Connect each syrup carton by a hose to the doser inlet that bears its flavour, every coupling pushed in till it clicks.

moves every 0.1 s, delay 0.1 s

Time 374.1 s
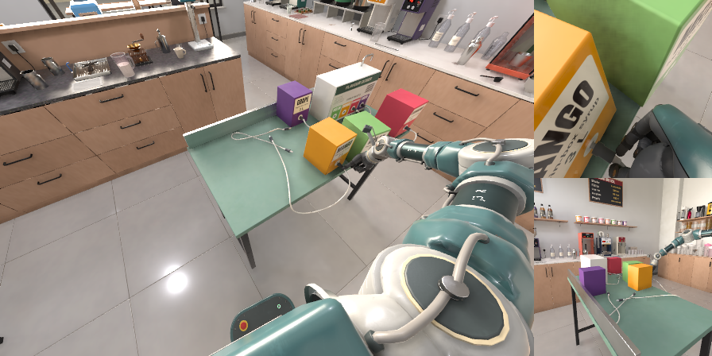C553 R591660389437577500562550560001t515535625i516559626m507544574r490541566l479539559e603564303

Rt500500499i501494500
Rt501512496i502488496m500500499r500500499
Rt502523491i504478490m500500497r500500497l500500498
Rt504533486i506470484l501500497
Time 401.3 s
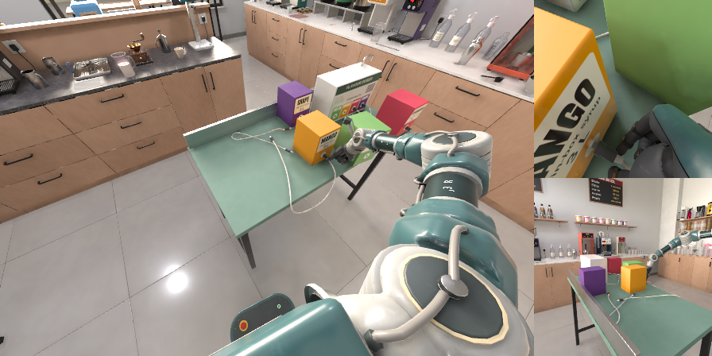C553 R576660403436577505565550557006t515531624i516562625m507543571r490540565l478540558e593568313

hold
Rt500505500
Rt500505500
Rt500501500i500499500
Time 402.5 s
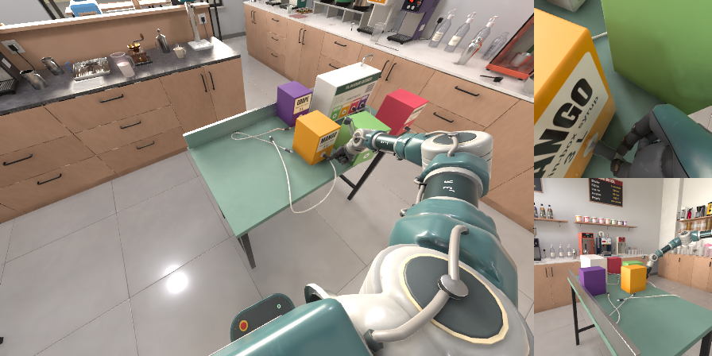C553 R576660402436577505565550557000t516540624i516558625m506544569r490540561l479540556e593568313

Rt501515495i502486495m500500497l500500498
Rm500500497r500501497l500501498
R498499498t502517494i503484494m500500497l500501498
R497499497t502517493
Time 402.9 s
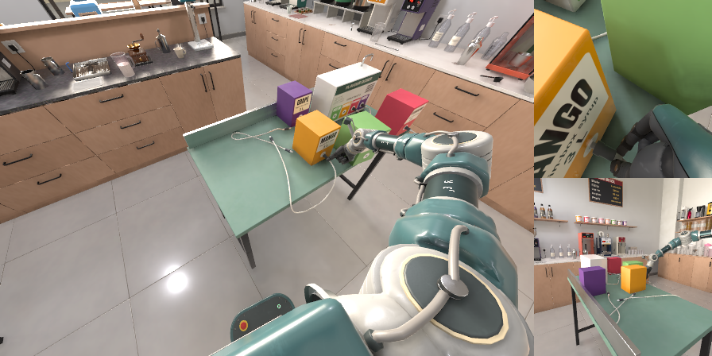C553 R576660403436577505565550557000t515540624i516558625m506544566r490540558l479540553e593568313

Ri503483494m500501498r499501499l500501499
R493499502
R472499523e471508522
R454498541t502519492i503481492r500502499
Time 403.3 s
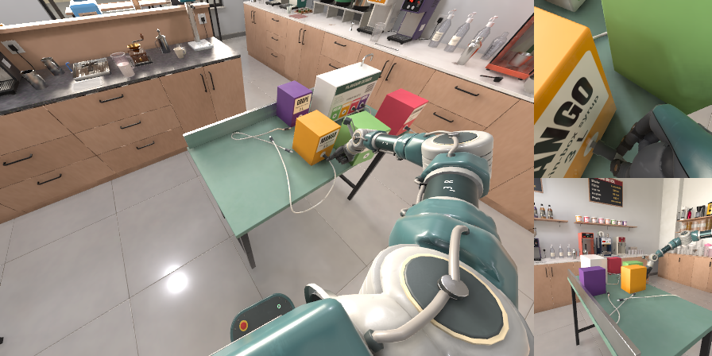C553 R575661403437577505565550557000t515540624i516559625m506545563r490541557l478541551e592568314

R465496533t504524490i504479491
R489499511t505527488i505474488
R508501495t504530485i506471485
R504498494t505534482i507469483
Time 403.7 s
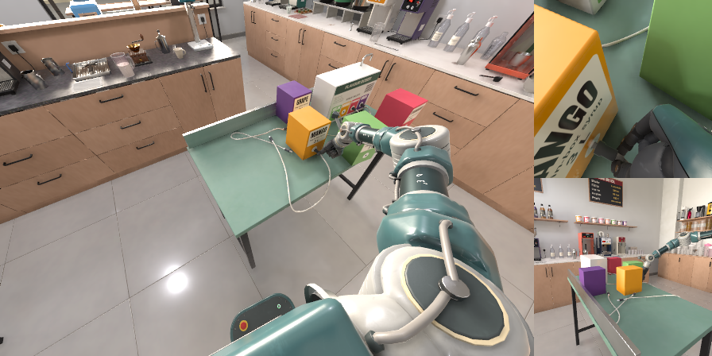C553 R567660412437577504565550557000t515540624i516557625m506545563r490543556l478542551e583571321

Rt505537479i507466480
Rt505536480
hold
hold
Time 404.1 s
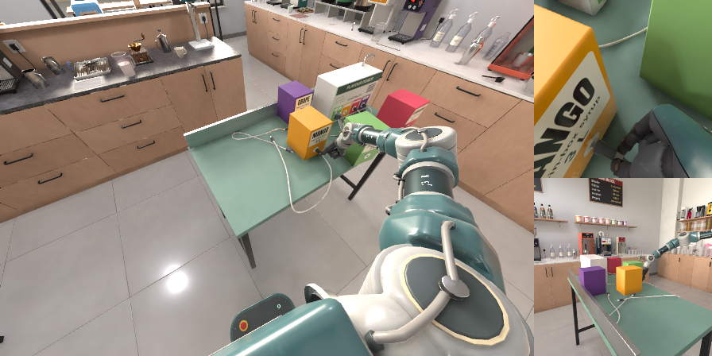C553 R568660411436577505565550557000t516541624i516557625m506545563r490543556l478542551e584571320

hold
hold
hold
hold
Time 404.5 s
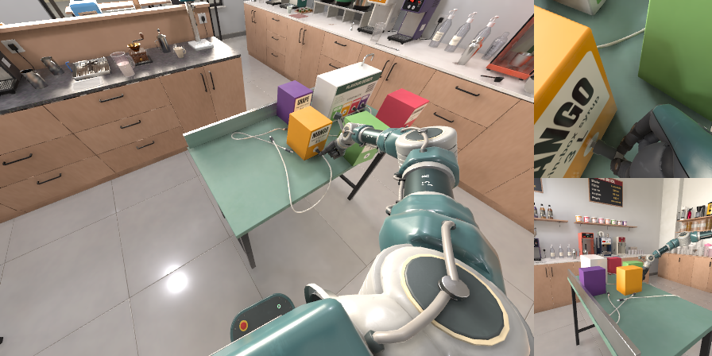C553 R568660411436577505565550557000t516541624i516558625m506545563r490543556l478542551e584570320

R501499497
hold
hold
R497498497500502500500
R491498497500504500500
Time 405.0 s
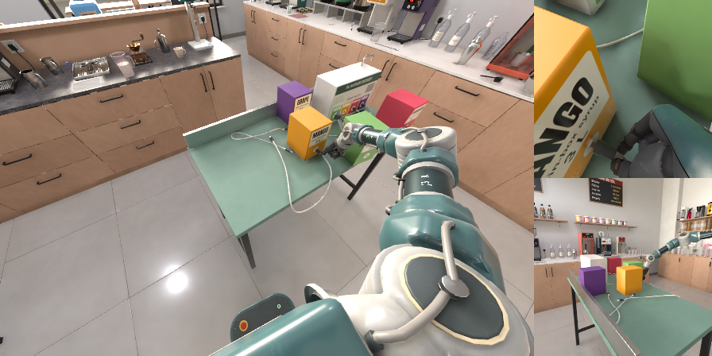C553 R568660411436577505565550557000t516541624i516557625m506545563r490543556l478542551e584571320

R485498497500506500500
R481498498500506500500
R480497500501506500500
R480497501501506500500
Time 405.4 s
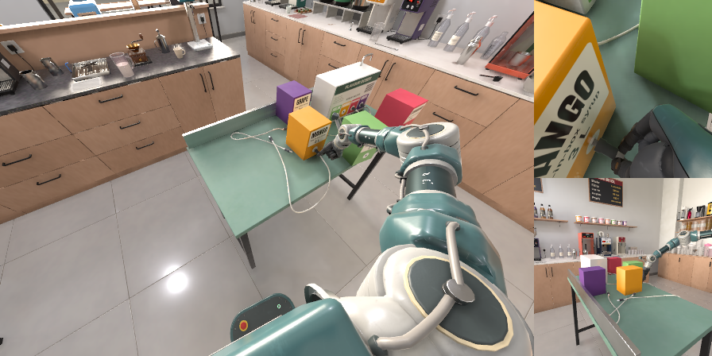C553 R564661410437577509569550552000t516548621i517553623m506545563r490543556l478542551e583568321

R481496503501506500500t507524485i506470482
R481495503501506501500
R480495503501505501500
R479494503502505501500
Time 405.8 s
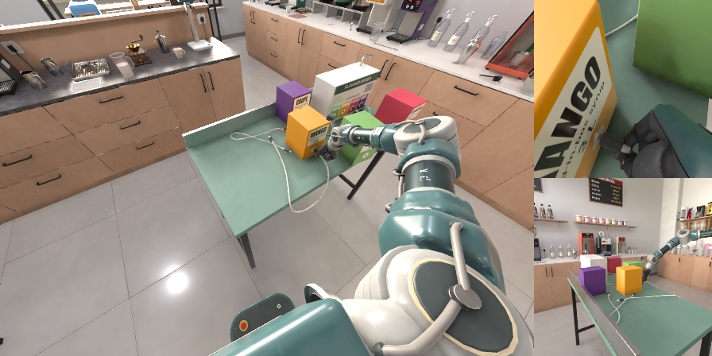C553 R560661411439578515574550545000t510553619i517553624m506545563r490543556l478542551e581566322

R481494504502503501500t510522487
R485494504502501501500
R488494504
hold
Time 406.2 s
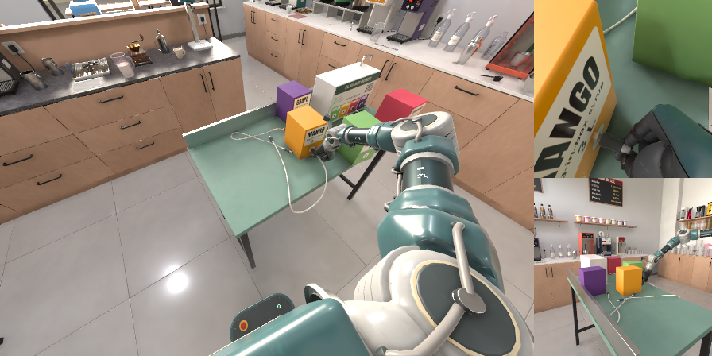C553 R557661411440578519577550540000t509553619i517553623m506545563r490543556l478542551e580565324

hold
hold
hold
hold
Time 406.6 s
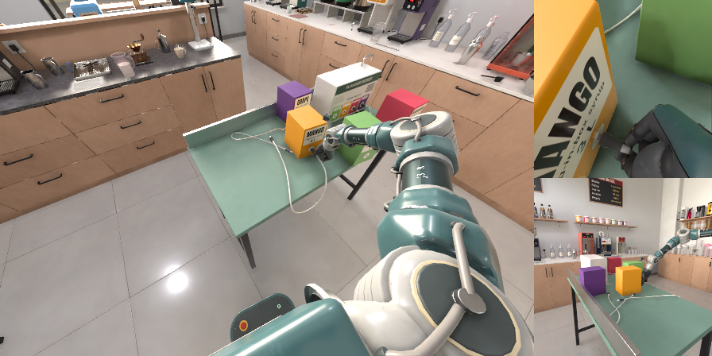C553 R556661411440577519577550540000t509553619i517553623m506545563r490543556l478542551e580565323

hold
R490494502501501500500
R487494503501503500500e496503501
R484494503501504500500
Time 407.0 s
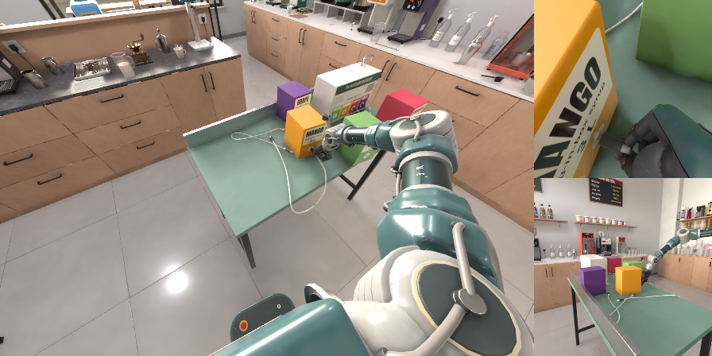C553 R556661411440578520578550539000t509553619i517553623m506545563r490543556l478542551e579565324

R483494503502504501500
R482494504502504501500
R481494504501504500500
R480494505501503500500e491504504
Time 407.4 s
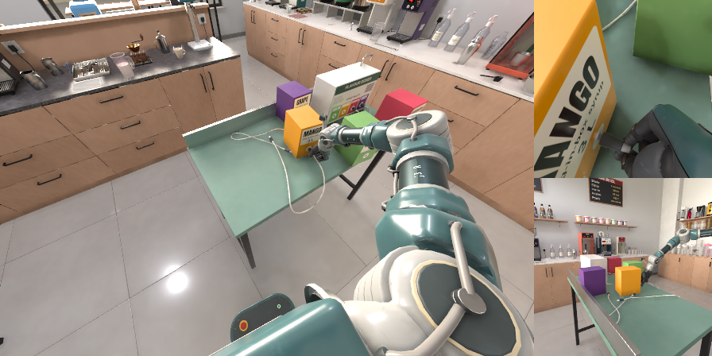C553 R552662412442578524580550533000t509553619i517553623m506545563r490543556l478542551e578565324

R480494505502503501500e492506505
R481494506502504501500e492505504
R482494506502504501500e492504504
hold
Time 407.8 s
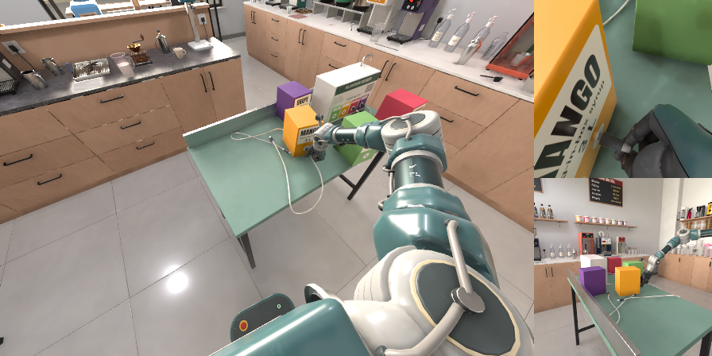C553 R548662413444578528582550527000t509553619i517553623m506545563r490543556l478542551e576566326

hold
R493494504501499500500
hold
hold
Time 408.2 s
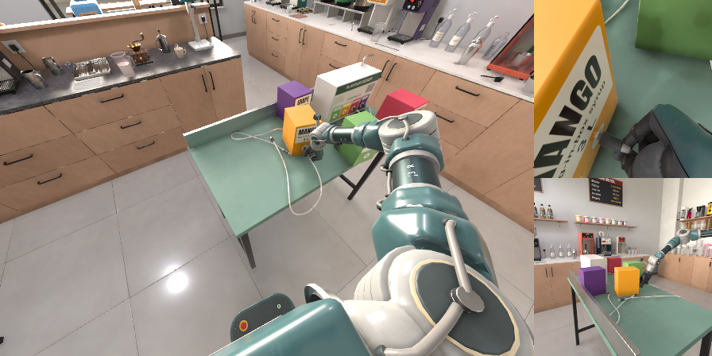C553 R546662413444578529583550526000t509553619i517553623m506545563r490543556l478542551e575566326

hold
hold
hold
hold
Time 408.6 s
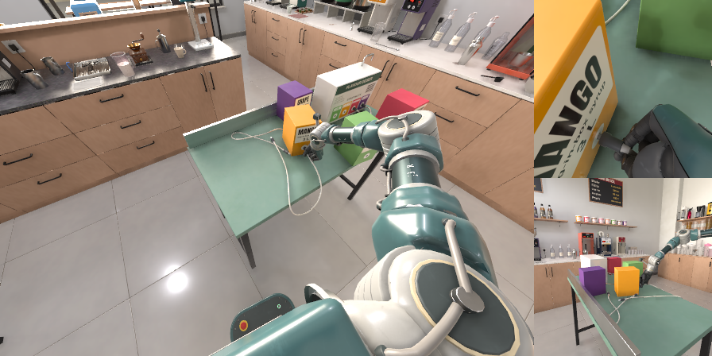C553 R546661413444578529583550526000t509553619i517553623m506545563r490543556l478542551e575566326

hold
R492494503501501500500
R489494505501503500500
R486494507501504500500
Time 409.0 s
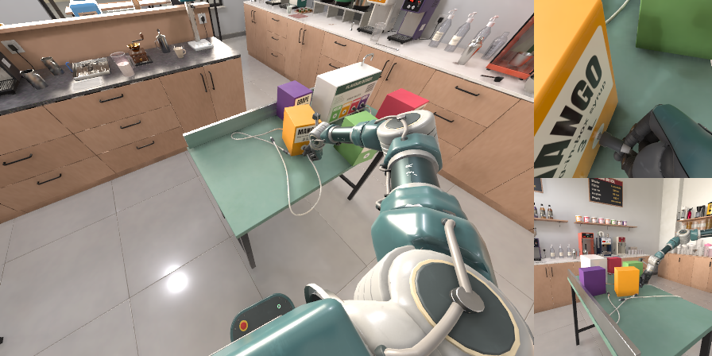C553 R545661414445578530583550525000t509553619i517553623m506545563r490543556l478542551e574566326

R484494508502504500500
R483494510502504501500
R482494511502504501500
R482494512501504500500
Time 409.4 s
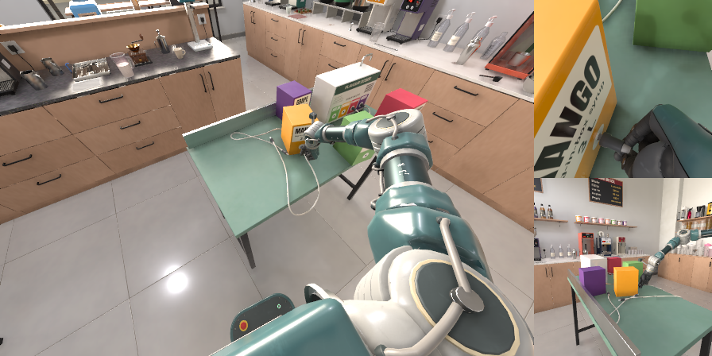C553 R542662416447578534585550519000t509553619i517553623m506545563r490543556l478542551e570567329

R484494511501503500500
R488494508501502500500
hold
hold
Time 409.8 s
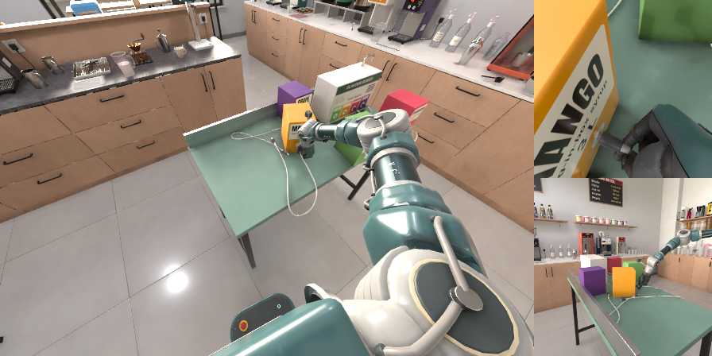C553 R538661418449578536586550514000t509553619i517552623m506545563r490543556l478542551e565568330

hold
hold
hold
R498494502
R498494504
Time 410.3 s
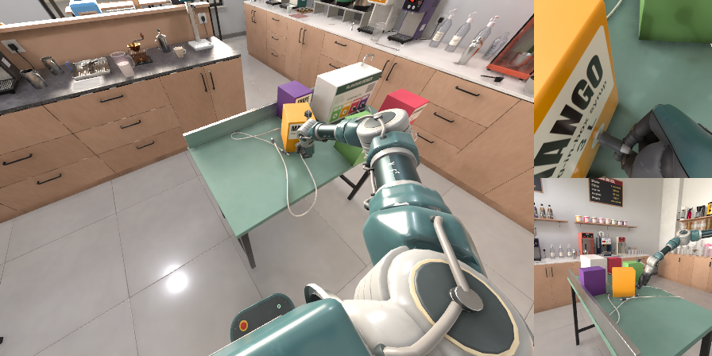C553 R538661418449578536586550515000t509553619i517552623m506545563r490543556l478542551e565568330

R497494506
R497494508
R497494509
R497494509
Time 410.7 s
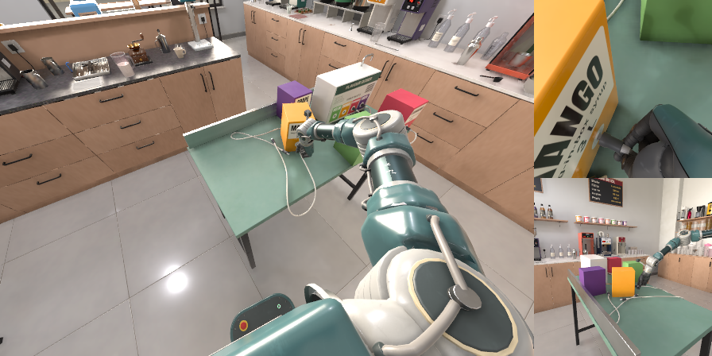C553 R538661420449578536586550514000t509553619i517552623m506545563r490543556l478542551e563569331

R496494510
R499499498500500500500
hold
hold
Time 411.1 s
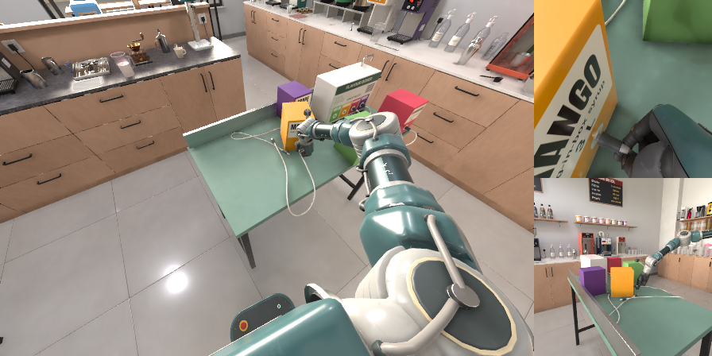C553 R538662421449578536586550514000t509553619i518550623m506545563r490543556l478542551e562570331

R499497496i505474484
hold
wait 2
R499498499501500500500
R499498501502499500500
